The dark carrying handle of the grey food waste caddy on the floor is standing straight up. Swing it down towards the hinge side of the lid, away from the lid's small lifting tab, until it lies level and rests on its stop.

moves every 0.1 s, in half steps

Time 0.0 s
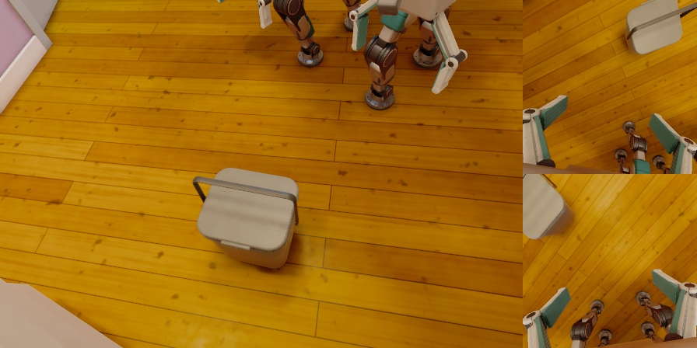C557 R476621439500600500435500576144e415528489 L543607366500600500434500576144e627551368

L500500500500500500460
L492506499500504500460
L478514494500508500460
L455526487500516503500
L431540480500526503460
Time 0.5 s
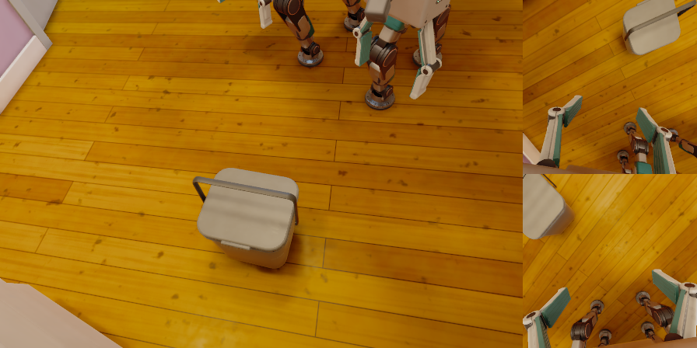C557 R476621439500600500435500576144e415528489 L539610365500600500438500579099e624554368

L408550476498534504460e408582516
L392558472498542504460e392588521
L383560470498544504470e383586525
L379562468498546504500
L377562469498546504500
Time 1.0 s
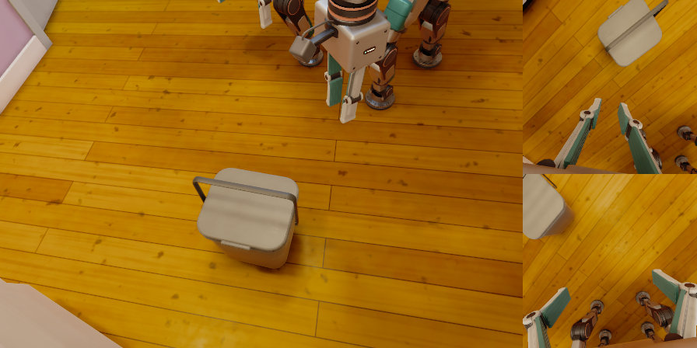C557 R476621439500600500435500576144e415528489 L518621360498600501462499592034e604569371

L377562469498546507500
L377562469498546507500
L377564469498546507500
L379566468496546505500
L381570468496546505500
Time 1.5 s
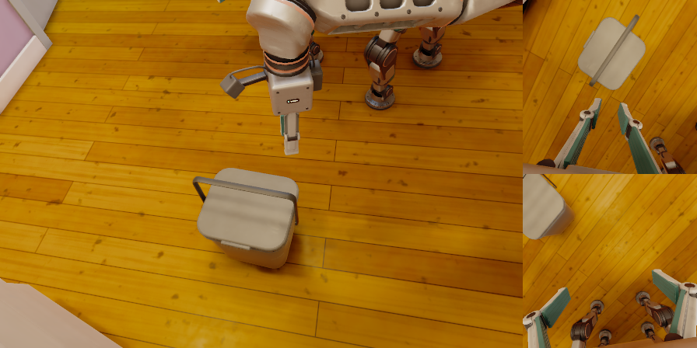C557 R476621439500600500435500576144e415528489 L495633354496600502492498600034e581577375

L385574470498546507500
L388580470498546507500
L399580475498542507500
L414576478495538506500
L435566482495530506500
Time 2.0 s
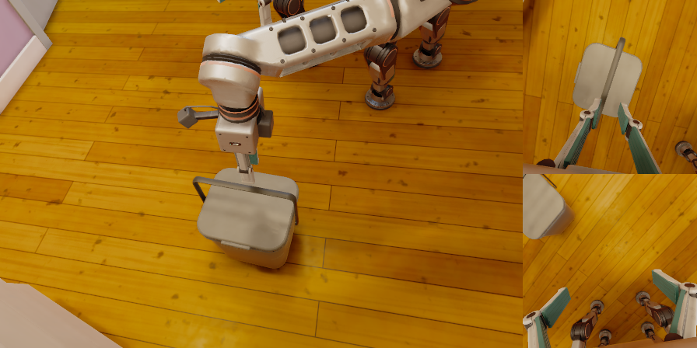C557 R476621439500600500435500576144e415528489 L475648349493600503521498598034e559575377

L455552487496522505500
L473534491498514504500
hold
hold
hold
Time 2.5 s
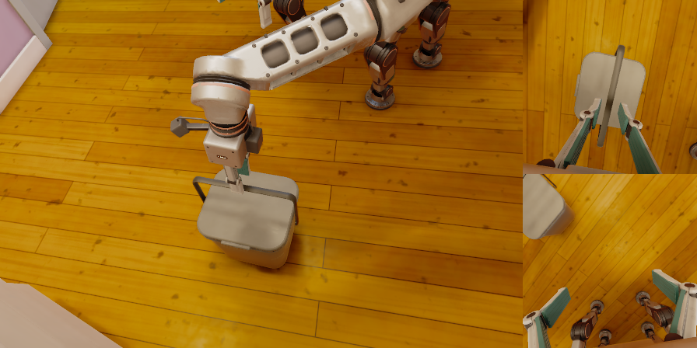C557 R476621439500600500435500576144e415528489 L470654348492600503529500596034e552573379

L500502500
hold
hold
L500508500
L500518500
L498530501
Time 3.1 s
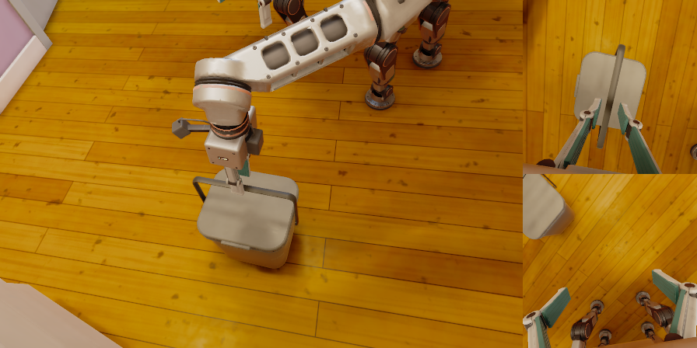C557 R476621439500600500435500576144e415528489 L470655348492600503529500596034e552573379

L496542501
L496542501
L497538500
L498526501
hold
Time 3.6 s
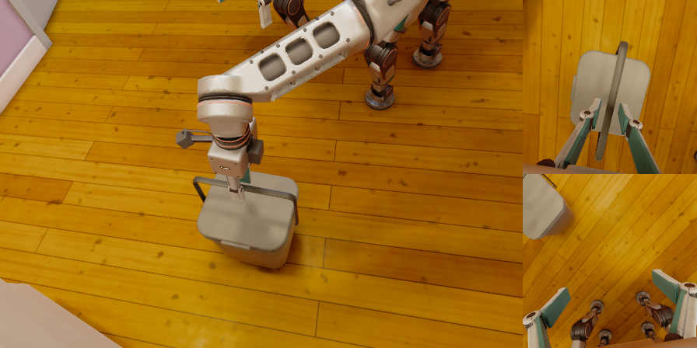C557 R476621439500600500435500576144e415528489 L469662348492600503529499596034e548573381

L500506500
L500502500498500501479
L500500500
hold
hold
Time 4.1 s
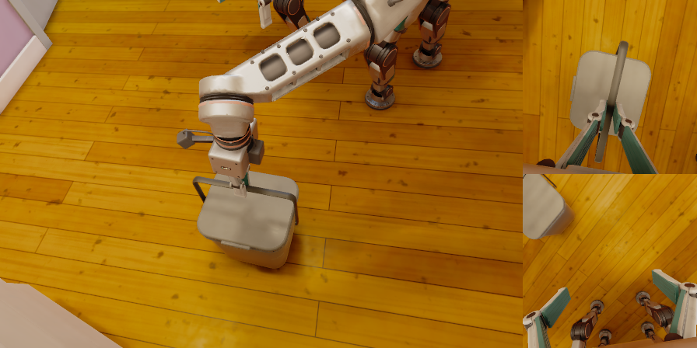C557 R476621439500600500435500576144e415528489 L469663348491600502529500596013e548573381

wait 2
L502500506
L505500516499500498500
L509502531497500500500
L513506546496500501500
L518514559494500502500
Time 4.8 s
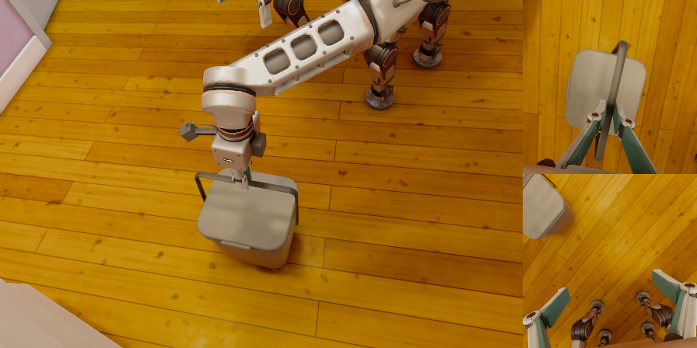C557 R476621439500600500435500576144e415528489 L471663353491600500529502596013e551575382

L521524570494500502495
L522534574494500502500
L522542574494500502500
L521550572493500501500
L519558566491500502490
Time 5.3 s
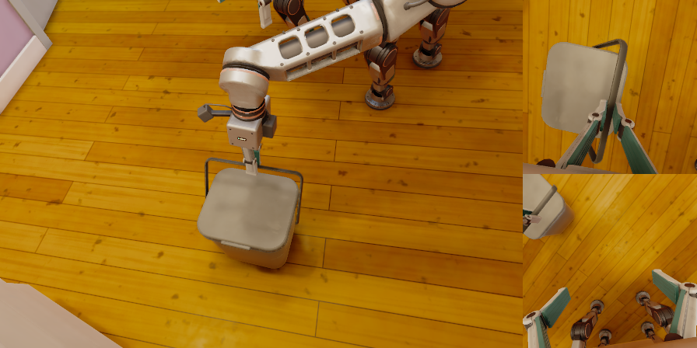C557 R476621439500600500435500576144e415528489 L475669365490599496529506596012e560582388

L518564559491500502500
L516568553492500503500
L513572546492500503500
L510574538491502505500
L508576529490502503500
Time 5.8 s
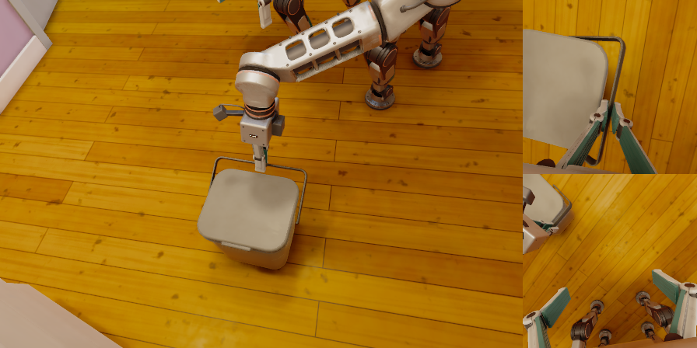C557 R476621439500600500435500576144e415528489 L478684376489599491529512595008e562586395

L507576522490502503500
L504568515
L503558508494500502500
L500542503
L500528500
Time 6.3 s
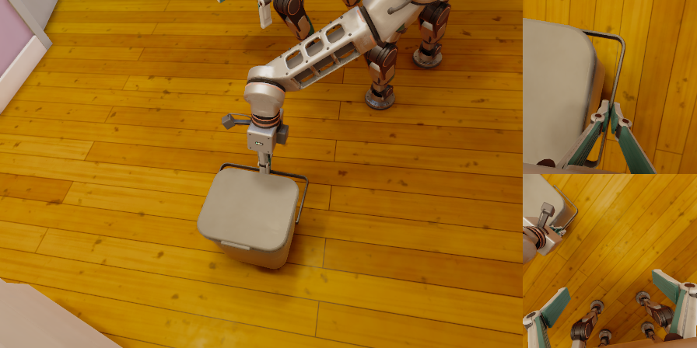C557 R476621439500600500435500576144e415528489 L479696378487598487529516594005e558587400

L500516500496500501500
hold
hold
L501502502
L501502502500500500500
hold
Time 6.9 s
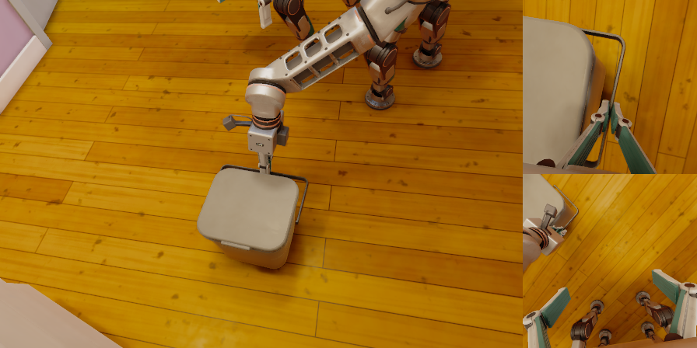C557 R476621439500600500435500576144e415528489 L478698378487598486529517594005e556587401

hold
L500500500500500500505
hold
hold
hold
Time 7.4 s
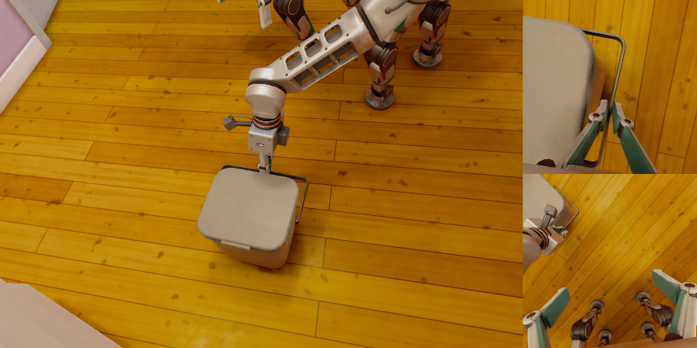C557 R476621439500600500435500576144e415528489 L479698378487598486529517594011e556587401

L500498500
L501488502
L502474503
L505454506
L506434508
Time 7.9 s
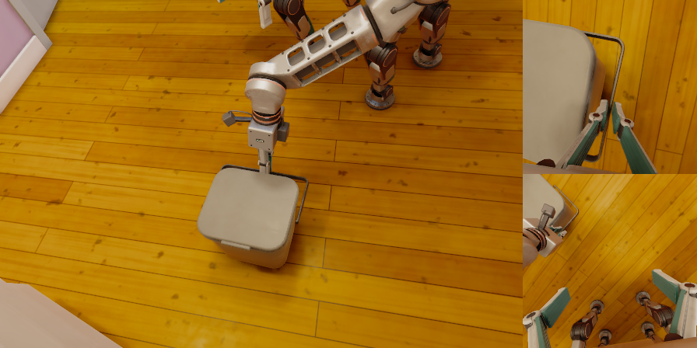C557 R476621439500600500435500576144e415528489 L479693379487598486529517594011e559588400

L505418509
L505408509500500500534e549502485
L500402510
L500402510
L499416508
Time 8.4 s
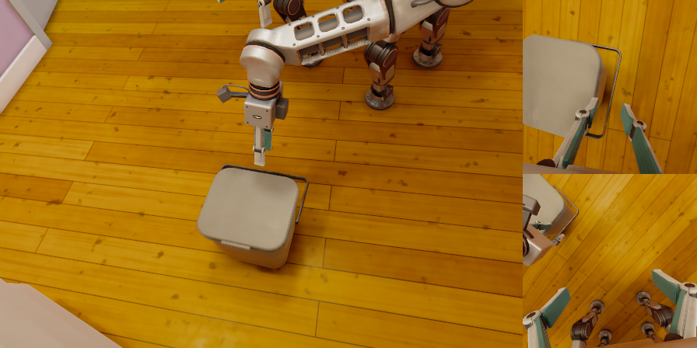C557 R476621439500600500435500576144e415528489 L480676381486598486529518594045e569588398

L501436507
L501462504
L501480502
hold
hold
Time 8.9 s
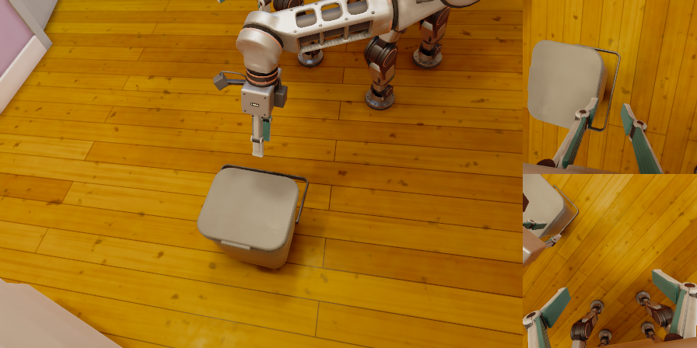C557 R476621439500600500435500576144e415528489 L480669382487598486529517594045e571589397

hold
hold
hold
hold
hold
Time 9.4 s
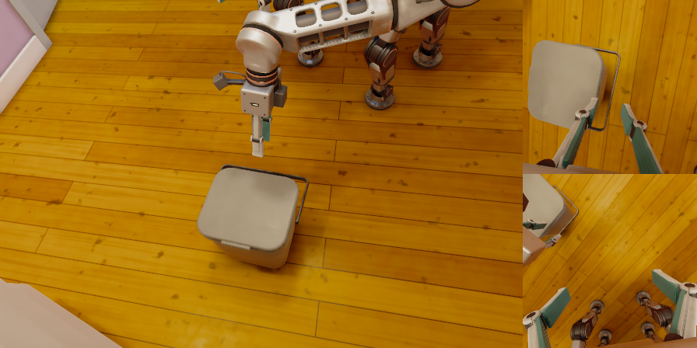C557 R476621439500600500435500576144e415528489 L480669382487598486529517594045e571589397

hold
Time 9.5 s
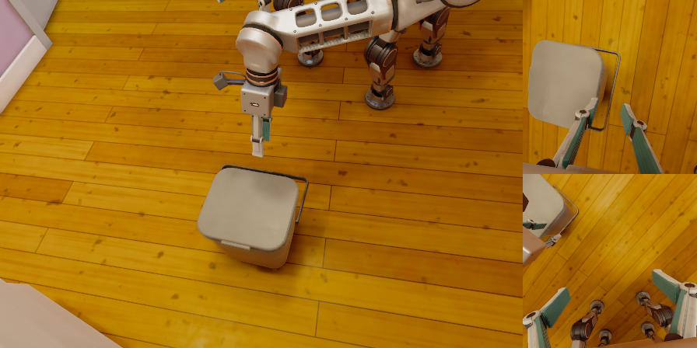C557 R476621439500600500435500576144e415528489 L480669382487598486529517594045e571589397

hold
hold
hold
hold
hold
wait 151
done
